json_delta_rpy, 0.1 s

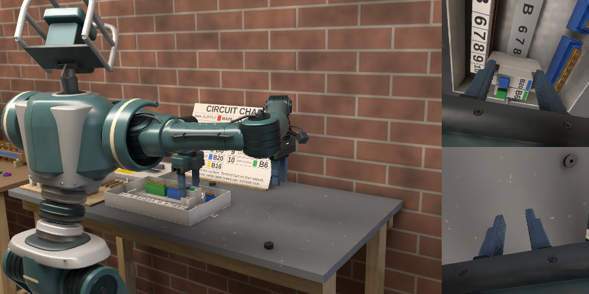R 382 -426 145, 0 0 -100, -100 0 0, 30. L 362 -111 67, -1 0 -100, 100 -1 -1, 55. Base. Camera -846 -1101 569, 79 57 -23, 57 -82 -3

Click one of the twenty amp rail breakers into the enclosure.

{"left": {"grip": 0.53}}
